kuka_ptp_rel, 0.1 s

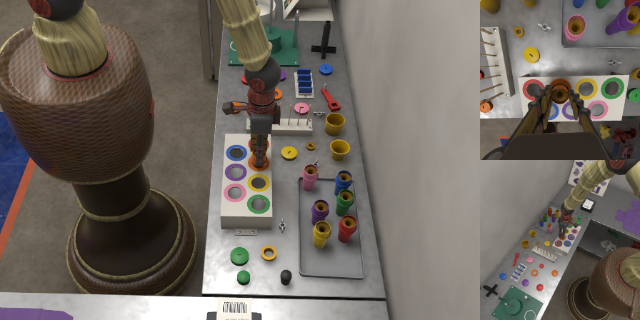R joints 19 28 31 100 1 21 -20, 511 -162 111, 0 0 -100, 1 -100 0, 36. Torso joints 356. Camera 474 -974 1093, -1 62 -78, 100 1 0

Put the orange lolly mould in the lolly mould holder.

PTP_REL {A1 0.02, A2 0.43, A3 0.17, A4 -0.30, A5 0.01, A6 -0.30, A7 -0.03}
GRIP(31.6)
